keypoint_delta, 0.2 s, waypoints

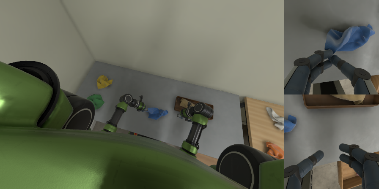R 330 798 160, 25 97 -7, 93 -26 -26, 30, tips 0 -24 146, 12 23 146, -12 23 146. L 11 871 251, 26 97 3, 93 -24 -30, 0, tips 0 6 146, 12 -6 147, -12 -5 147. Base. Head 18 66. Camera 1823, 0 91 41, 100 0 0

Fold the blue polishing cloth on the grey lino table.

R501500500495502502504499499t500500500i500500500m500500500 L460540511500500498500500498t500490495i500507497m500508497 B500500500
